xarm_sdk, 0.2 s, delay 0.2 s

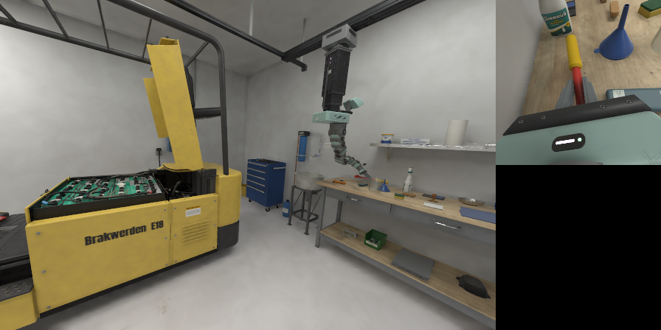R 733 18 181, 31 -69 -66, -91 -41 -1, 20. Base. Camera -1305 -1399 561, 31 94 -14, 95 -30 5
arm.set_servo_cartesian([733.0, 17.8, 181.3, -179.4, -49.0, -66.3])
arm.set_gripper_position(158)
base.move(0.0, 0.0, 0.0)

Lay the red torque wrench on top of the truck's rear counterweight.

arm.set_servo_cartesian([712.4, 18.2, 224.9, -180.0, -49.6, -49.9])
arm.set_gripper_position(1)
base.move(-0.2, -0.1, 0.0)
